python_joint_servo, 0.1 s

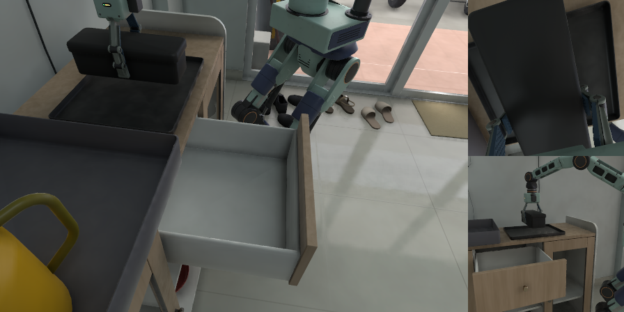R joints -10 53 -24 58 20 73 35, 671 -10 880, -1 0 -100, -71 -70 0, 95. Torso joints 269. Camera 894 693 1258, -45 -54 -72, -80 60 4
arm.servo_j([-0.181, 0.922, -0.412, 1.019, 0.342, 1.266, 0.605])
arm.gripper.move(0.095)
torso.move(0.269)

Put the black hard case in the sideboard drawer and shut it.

arm.servo_j([-0.184, 0.917, -0.410, 1.020, 0.339, 1.269, 0.597])
arm.gripper.move(0.086)
